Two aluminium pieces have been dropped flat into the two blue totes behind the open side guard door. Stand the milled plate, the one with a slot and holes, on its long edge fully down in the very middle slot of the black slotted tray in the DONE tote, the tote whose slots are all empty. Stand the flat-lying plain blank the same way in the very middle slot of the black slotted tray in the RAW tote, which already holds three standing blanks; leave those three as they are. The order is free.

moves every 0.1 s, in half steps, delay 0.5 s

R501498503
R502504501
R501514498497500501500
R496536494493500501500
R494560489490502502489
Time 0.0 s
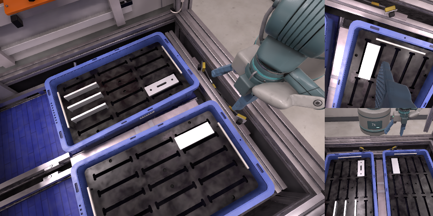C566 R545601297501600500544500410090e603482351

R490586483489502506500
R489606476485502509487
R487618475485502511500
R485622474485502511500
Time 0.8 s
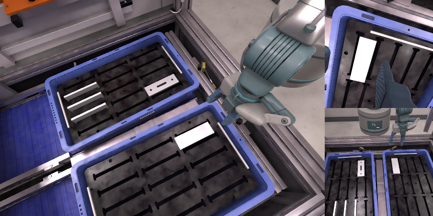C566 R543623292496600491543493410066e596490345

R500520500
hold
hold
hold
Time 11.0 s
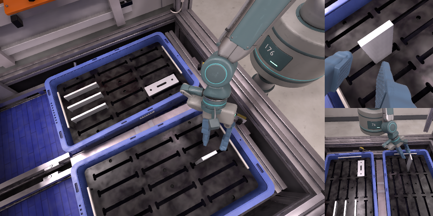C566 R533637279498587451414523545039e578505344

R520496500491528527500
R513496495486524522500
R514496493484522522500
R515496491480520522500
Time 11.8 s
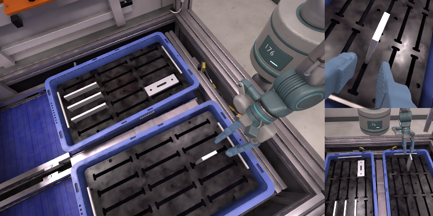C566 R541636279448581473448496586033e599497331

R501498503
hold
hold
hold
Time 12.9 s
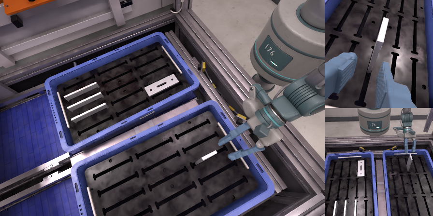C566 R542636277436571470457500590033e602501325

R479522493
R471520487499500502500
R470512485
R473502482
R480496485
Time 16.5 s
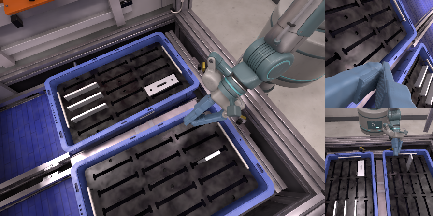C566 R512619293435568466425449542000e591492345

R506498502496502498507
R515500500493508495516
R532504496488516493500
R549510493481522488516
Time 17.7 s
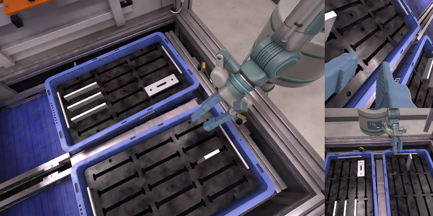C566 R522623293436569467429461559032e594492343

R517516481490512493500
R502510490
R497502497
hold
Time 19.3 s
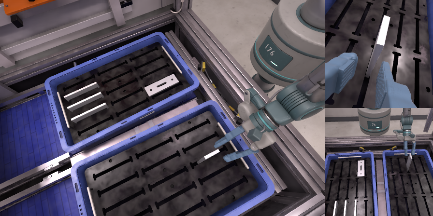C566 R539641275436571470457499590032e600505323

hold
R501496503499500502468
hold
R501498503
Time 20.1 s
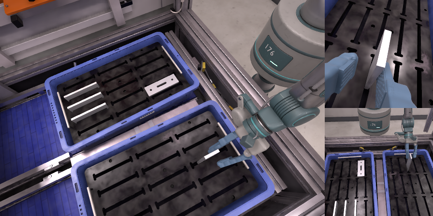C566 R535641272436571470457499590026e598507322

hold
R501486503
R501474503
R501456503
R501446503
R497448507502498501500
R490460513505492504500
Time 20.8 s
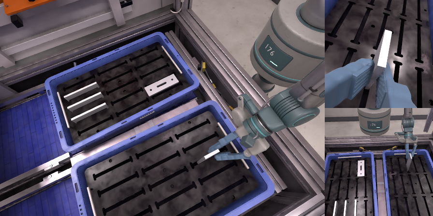C566 R535641272436571470457499590009e598507322

R479468524511484509500
R467466536520474513500
R453462549529464519500
R441460562535456524500
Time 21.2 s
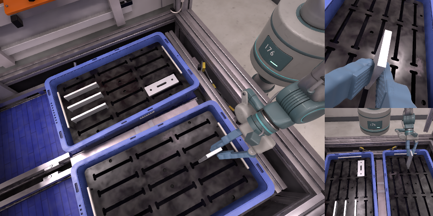C566 R535632272436571470457499590009e600502325

R433466569541452526500
R429470574545448528500
R428476576548448531500
R428482576548448531500
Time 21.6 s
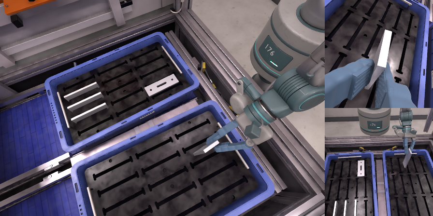C566 R529626277436570469445486582009e600497331

R428490576548448529500
R427494575550448530500
R428500576550448530500
R430504572550448530500
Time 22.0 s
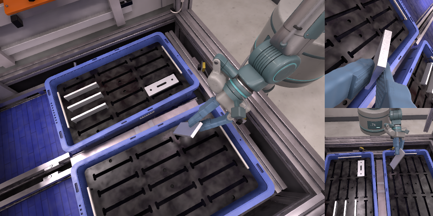C566 R515620292435568466426453548009e593492343

R432508573551448528500
R433514571551450528500
R433518571551450528500
R433524571551448528500
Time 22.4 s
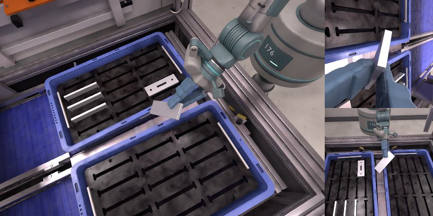C566 R500618307435567465429429497009e585492353

R433526569552448526500
R436532568552448526500
R437536567552448526500
R437542567550450526500
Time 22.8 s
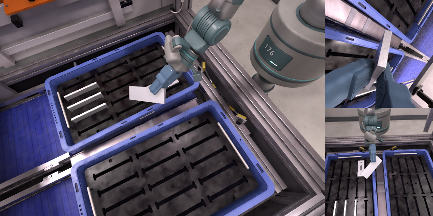C566 R485622322435567464455428447009e576496362

R440544564548452525500
R447544558546454524500
R455540548539462521500
R465536537530470517500
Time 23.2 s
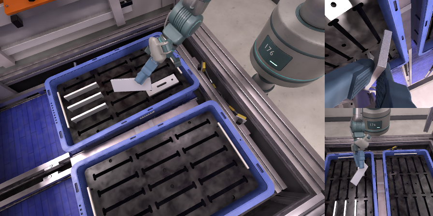C566 R471629337437569465495451413009e567504371

R476528525521480511500
R487522516514488508500
R495518507507494505500
R502518501
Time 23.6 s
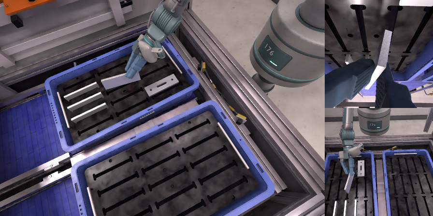C566 R459639350438570466533485407009e557515378

R503508499
hold
hold
hold
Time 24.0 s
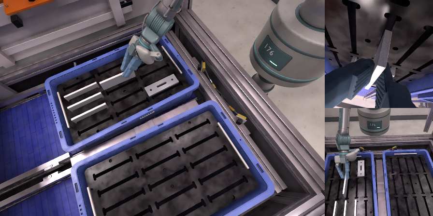C566 R454645355437571467546500411009e553523381

hold
hold
R506496496
hold
hold
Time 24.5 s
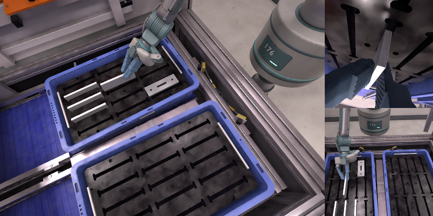C566 R454648355437571467547500412009e552525381

hold
R503502497500498500500
R504508495501498498500
R506512496
R505512498
R503514497498500499500
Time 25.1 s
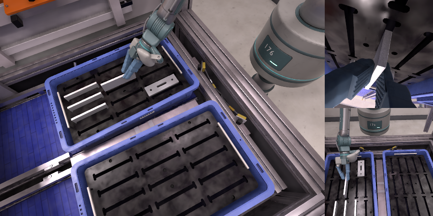C566 R454648354437571467547500412009e552525381

R503518499
R503520499
R503520499
R503518499
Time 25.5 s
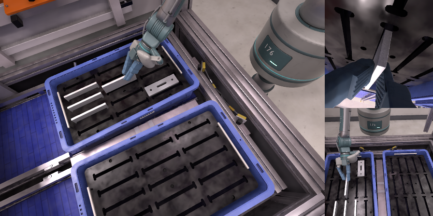C566 R454650354438572467547500412009e551526381

R504516500
hold
R503498499
R503496499
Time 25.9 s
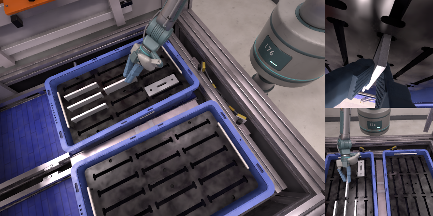C566 R454655354439572466547499412009e550530381

hold
R503496499502500501515
hold
hold
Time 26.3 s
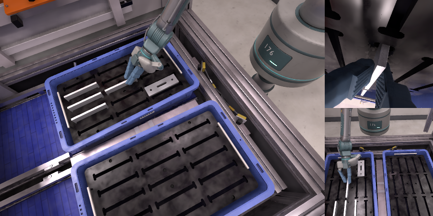C566 R455658354439572466547499412009e549533381

hold
hold
R504488500
R510476498
R515462496
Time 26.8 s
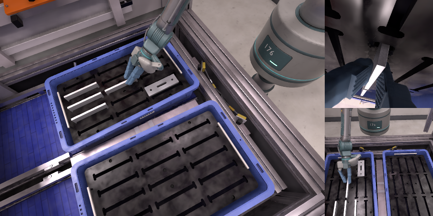C566 R454658354439572467547500412019e549533380

R524456495503502499500
R538456497509504495500
R555464498517504492512
R564476499523506488500
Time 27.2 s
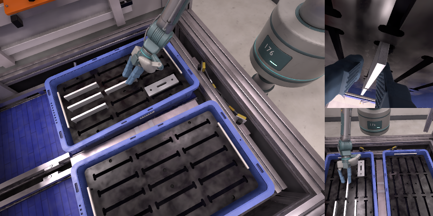C566 R455657354439572467547500412024e549532380

R568486499523506486500
R572490498523504482529
R588492496522502475500
R602492496520502467515
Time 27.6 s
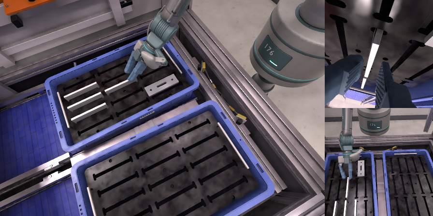C566 R460649353440574471546502411024e553523379

R596494495514502467500
R580498491506500470500
R569500490498498473500
R567498492497498472500
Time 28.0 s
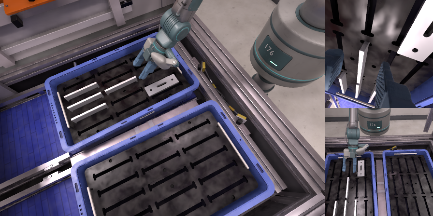C566 R474646353448584485544512411053e560513374

R573500492491498470500
R572504489488498471500
R553510492488498477500
R533516494491500485500
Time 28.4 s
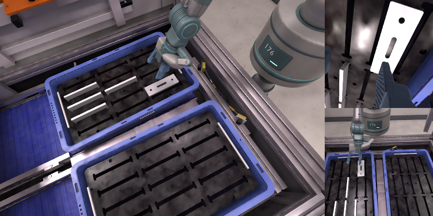C566 R492645351467594492546509411066e566505370

R515520500
R506518501
R502510501
hold
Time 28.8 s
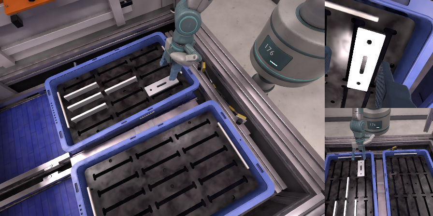C566 R506645349485598486547494412066e568503371

hold
R497502497
R492512494
R490526493
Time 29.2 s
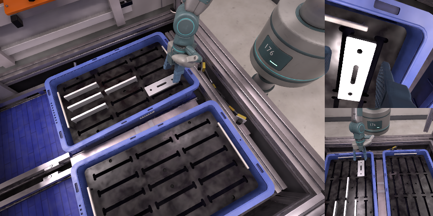C566 R509649349490598483546489412066e566505372

R489536495
R491534501
R495526507
R499518508
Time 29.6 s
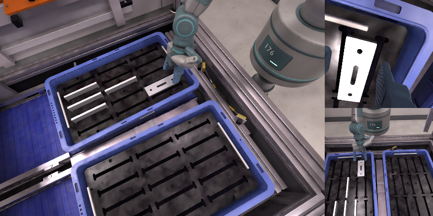C566 R508650349490598483546489412066e565506371

R500514504
hold
hold
hold
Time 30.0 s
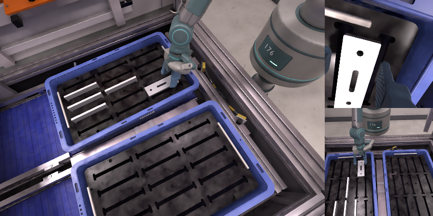C566 R505658348490598483546489412066e561512370

R503498499500498500474
hold
hold
hold
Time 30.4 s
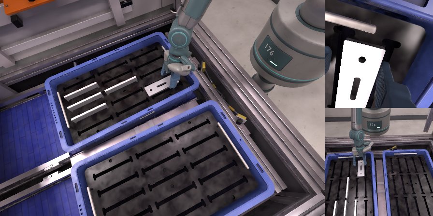C566 R505660349490598483546489412066e559514371

hold
R503498499
hold
hold
R503488499
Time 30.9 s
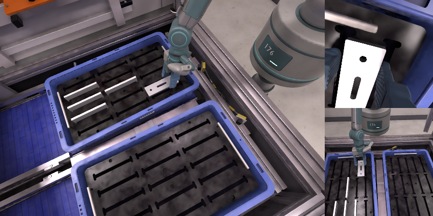C566 R505660349490598483547490412050e559514371

R502474501
R502454501
R503442497498502499500
R507434488494508498500
R511432474492516494500
R516424457486526487500
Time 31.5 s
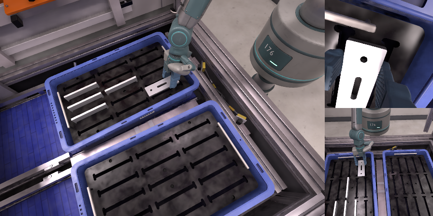C566 R505659349491598483547489412050e559514371

R521416440479534482500
R529410423472542475500
R534410410466548468500
R536418400463550460500
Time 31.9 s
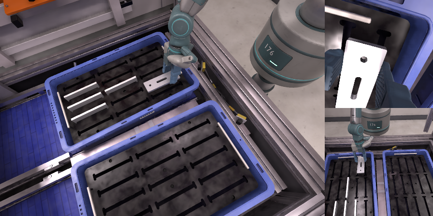C566 R506648347491598481543486411050e564507372

R537428394463550454500
R538444396464548448500
R537458398463544445500
R537472398462542440500
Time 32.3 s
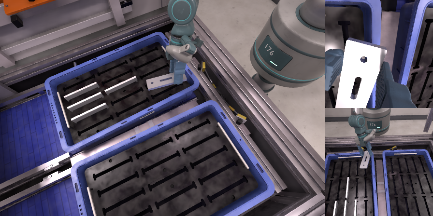C566 R510631334498594467515468407050e571498371

R536482400466538438500
R535496402467534434500
R535508404468530432500
R535522408471526431500
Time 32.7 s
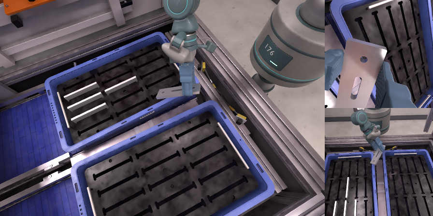C566 R517618313512581443468449420050e574496369

R532530414474524433500
R528536425478518440500
R522538438482514451500
R517534455487510464500
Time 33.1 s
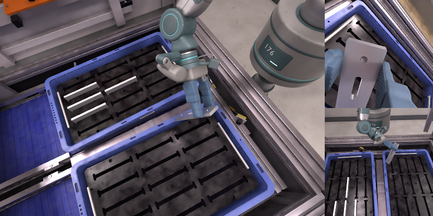C566 R524615292526556421428457446050e568504364

R513528471491506475500
R509522484495504487500
R504518495
hold
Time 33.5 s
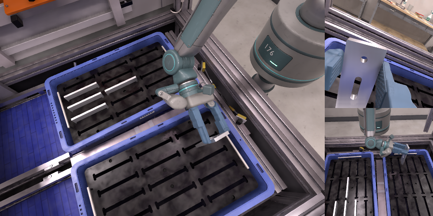C566 R530622274532528410408487463050e560522355

hold
hold
hold
R502498501
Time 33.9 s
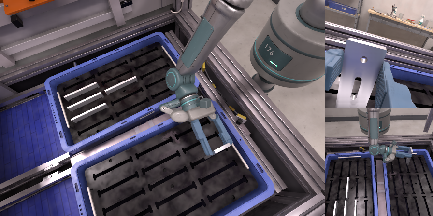C566 R532628268532518407406500467050e557534350

hold
R501498503
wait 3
R500504500498500499500
R501512498
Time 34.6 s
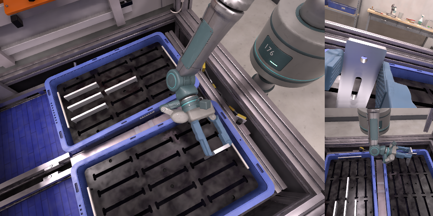C566 R532629268532518407405499467050e556535350

R501518498498500499500
R502518501
R501520503
R501522503
R504524502
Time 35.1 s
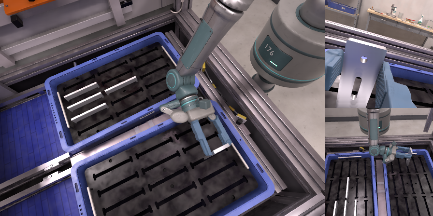C566 R531629268532518407406499467050e556536350

R504520502
R502510501
hold
R502498501
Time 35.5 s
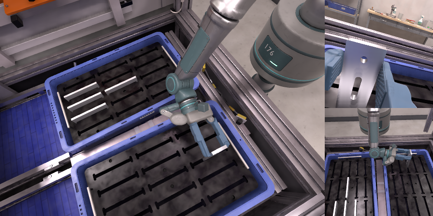C566 R531634268532517407406499467050e555541349

hold
R502498501499500502515
R502498501500500500514
hold
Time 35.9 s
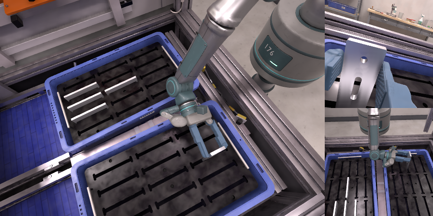C566 R531638268532517407406499467050e554545349

hold
hold
hold
hold
R496496505
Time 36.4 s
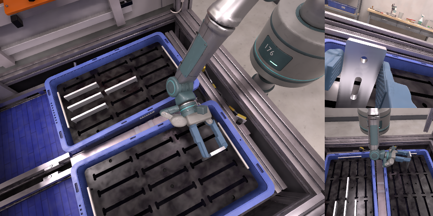C566 R531638268532517407405499467050e554545349

R489496511
R482498521
R484498528
R491498527509502495500
R499496522519504491500
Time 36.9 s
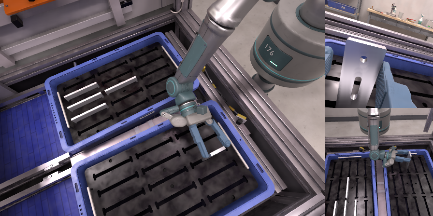C566 R531638268532517407405499467064e554545349

R509494519535508484500
R516496518548512479497
R524496519560518476500
R528496521567524476492
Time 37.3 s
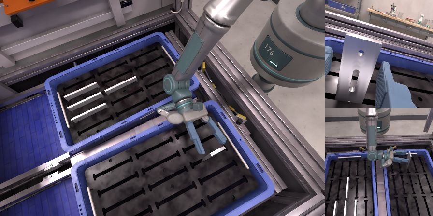C566 R528638272532517407406499467064e553545351

R531494520569532482500
R533494519570538489491
R534494517567544496500
R533494514562550503492
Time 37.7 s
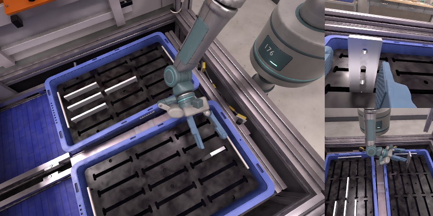C566 R529638276530534411405517475064e555534353

R532496512550552510500
R528496510540550517500
R527494507530550522494
R528492501520554530500
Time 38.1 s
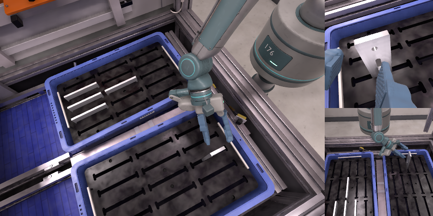C566 R535638280520569430407536509047e568513349

R527494503511550531500
R523498503502536525500
R514498502497522518500
R512498498493518517500
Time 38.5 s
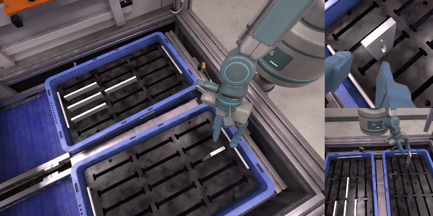C566 R541637283495590457417520553039e585498343

R512496498493518517500
R512496497491520516500
R512496497486522518500
R511498494484518517500
